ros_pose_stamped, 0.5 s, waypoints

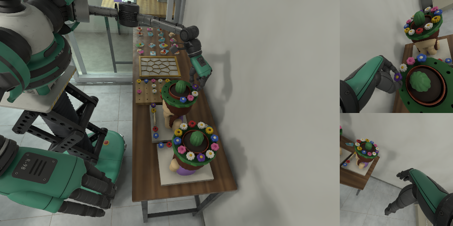R 368 -462 454, 0 0 -100, 100 0 0, 96, tips 15 -12 123, 21 106 124, 4 106 125, -13 107 122, -28 104 102. L 643 51 277, -1 -1 -100, -72 69 0, 12, tips 15 -27 124, 15 -63 125, 6 -45 63, -10 -42 56, -22 -42 51. Base. Camera 510 -557 814, 4 63 -77, 99 6 10
right_pose: {position: {x: 0.3675, y: -0.4615, z: 0.4542}, orientation: {x: -0.707, y: -0.707, z: 0.000, w: 0.001}}
right_gripper: {position: 0.0960}
right_thumb: {thumb_x: 0.0150, thumb_y: -0.0120, thumb_z: 0.1231}
right_index: {index_x: 0.0211, index_y: 0.1056, index_z: 0.1242}
right_middle: {middle_x: 0.0040, middle_y: 0.1063, middle_z: 0.1253}
right_ring: {ring_x: -0.0125, ring_y: 0.1067, ring_z: 0.1216}
right_little: {little_x: -0.0282, little_y: 0.1044, little_z: 0.1022}
left_pose: {position: {x: 0.6434, y: 0.0514, z: 0.2772}, orientation: {x: 0.392, y: -0.920, z: 0.003, w: 0.006}}
left_gripper: {position: 0.0117}
left_thumb: {thumb_x: 0.0149, thumb_y: -0.0273, thumb_z: 0.1240}
left_index: {index_x: 0.0151, index_y: -0.0635, index_z: 0.1255}
left_middle: {middle_x: 0.0065, middle_y: -0.0445, middle_z: 0.0629}
left_ring: {ring_x: -0.0098, ring_y: -0.0422, ring_z: 0.0562}
left_little: {little_x: -0.0218, little_y: -0.0416, little_z: 0.0512}
base: {forward: 0.0000, left: 0.0000, turn_left: 0.000}

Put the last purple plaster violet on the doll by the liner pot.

right_pose: {position: {x: 0.3674, y: -0.4614, z: 0.4543}, orientation: {x: -0.707, y: -0.707, z: 0.000, w: 0.001}}
left_pose: {position: {x: 0.6424, y: 0.0516, z: 0.2698}, orientation: {x: 0.392, y: -0.920, z: 0.003, w: 0.006}}
left_gripper: {position: 0.0000}
left_thumb: {thumb_x: 0.0159, thumb_y: -0.0408, thumb_z: 0.1204}
left_index: {index_x: 0.0171, index_y: -0.0508, index_z: 0.1218}
left_ring: {ring_x: -0.0099, ring_y: -0.0424, ring_z: 0.0559}
left_little: {little_x: -0.0214, little_y: -0.0413, little_z: 0.0518}
base: {forward: 0.0000, left: -0.0002, turn_left: 0.000}
